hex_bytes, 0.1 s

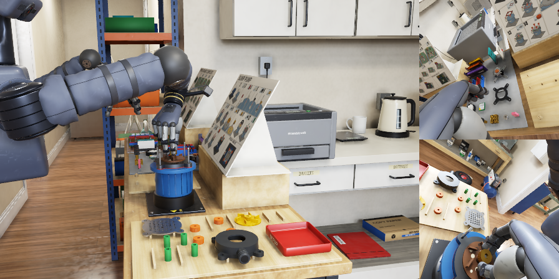R -113 273 1192, -2 100 -4, -22 -4 -97, 20, tips 16 29 124, 24 64 125, 6 63 125, -10 43 56, -22 42 51. L -320 206 1516, 0 100 0, -85 0 -53, 96, tips 15 12 123, 21 -106 124, 4 -106 125, -13 -107 122, -28 -104 102. Base. Camera 446, 0 20 98, 100 1 0

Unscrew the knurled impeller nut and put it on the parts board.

80A8008098027F292CC0C8087E980180380F80180081B802800800800800800800800800800800800800000800800800800800800800800800800800800800800800800800800
